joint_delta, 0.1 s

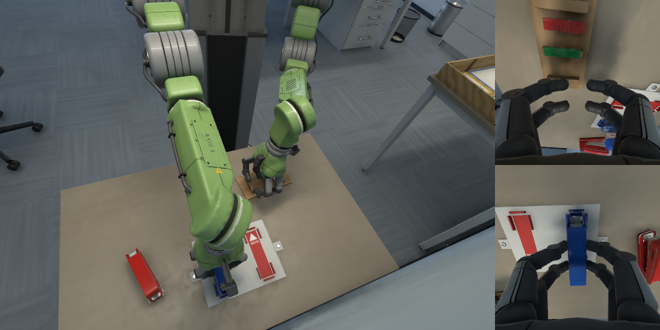R joints -12 31 37 18 147 104 -123, 625 -84 67, -1 0 -100, 21 -98 0, 21, tips 18 -19 145, 18 18 145, -18 18 145, -18 -19 145. L joints -18 -20 41 84 150 119 1, 424 41 49, 8 -21 -97, 93 36 0, 23, tips 18 19 130, 18 -20 130, -18 -19 131, -18 20 131. Torso joints 748. Base. Camera 782 -106 669, -56 17 -81, 15 98 11

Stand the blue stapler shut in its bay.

R500504484501507486507485t500531483i500457472m500456471r500544472 L500500500500500500500499t500501499i500500500m500500500r500500500 B500500500
